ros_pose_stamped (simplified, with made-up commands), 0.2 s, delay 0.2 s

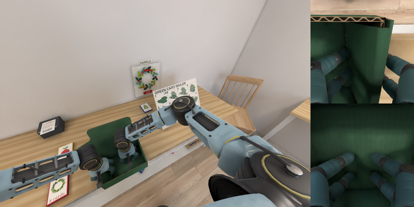R 438 -27 818, 4 0 -100, 3 100 0, 24, tips 19 -20 131, 19 20 131, -19 20 131, -19 -21 131. L 422 107 825, 7 -1 -100, 3 100 -1, 36, tips 19 25 131, 19 -28 131, -19 -26 131, -19 25 131. Base. Camera 129 -40 1461, 68 -36 -64, -47 -88 0
right_pose: {position: {x: 0.4380, y: -0.0272, z: 0.8183}, orientation: {x: 0.014, y: 1.000, z: 0.002, w: 0.018}}
right_gripper: {position: 0.0242}
right_thumb: {thumb_x: 0.0188, thumb_y: -0.0199, thumb_z: 0.1308}
right_index: {index_x: 0.0186, index_y: 0.0205, index_z: 0.1309}
right_middle: {middle_x: -0.0186, middle_y: 0.0205, middle_z: 0.1307}
right_ring: {ring_x: -0.0186, ring_y: -0.0206, ring_z: 0.1308}
left_pose: {position: {x: 0.4222, y: 0.1070, z: 0.8254}, orientation: {x: 0.013, y: 0.999, z: -0.004, w: 0.036}}
left_gripper: {position: 0.0364}
left_thumb: {thumb_x: 0.0186, thumb_y: 0.0250, thumb_z: 0.1308}
left_index: {index_x: 0.0186, index_y: -0.0275, index_z: 0.1311}
left_middle: {middle_x: -0.0186, middle_y: -0.0258, middle_z: 0.1312}
left_ring: {ring_x: -0.0186, ring_y: 0.0251, ring_z: 0.1311}
base: {forward: 0.0000, left: 0.0000, turn_left: 0.000}

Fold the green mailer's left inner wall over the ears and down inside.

right_pose: {position: {x: 0.4378, y: -0.0274, z: 0.8167}, orientation: {x: 0.014, y: 1.000, z: 0.003, w: 0.018}}
right_gripper: {position: 0.0290}
right_thumb: {thumb_x: 0.0188, thumb_y: -0.0224, thumb_z: 0.1316}
right_index: {index_x: 0.0186, index_y: 0.0224, index_z: 0.1316}
right_middle: {middle_x: -0.0186, middle_y: 0.0207, middle_z: 0.1306}
right_ring: {ring_x: -0.0186, ring_y: -0.0208, ring_z: 0.1307}
left_pose: {position: {x: 0.4225, y: 0.1102, z: 0.8234}, orientation: {x: 0.013, y: 0.999, z: -0.003, w: 0.036}}
left_gripper: {position: 0.0005}
left_thumb: {thumb_x: 0.0186, thumb_y: 0.0082, thumb_z: 0.1254}
left_index: {index_x: 0.0186, index_y: -0.0014, index_z: 0.1221}
left_middle: {middle_x: -0.0186, middle_y: 0.0008, middle_z: 0.1210}
left_ring: {ring_x: -0.0186, ring_y: -0.0007, ring_z: 0.1213}
